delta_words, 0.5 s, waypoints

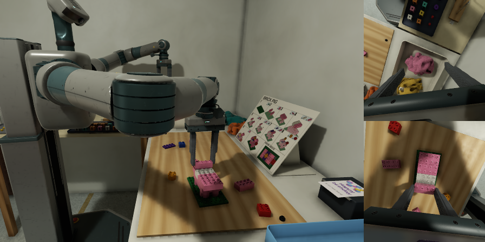R 80 331 634, 0 100 0, -98 0 -22, 62. L -126 137 1429, 0 100 0, -59 0 81, 128. Base. Camera 429, 0 28 96, 100 -2 0

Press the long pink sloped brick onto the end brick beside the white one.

R left 1 down 22 tipaway 0 close 12 L right 0 tipaway 0 B500500500
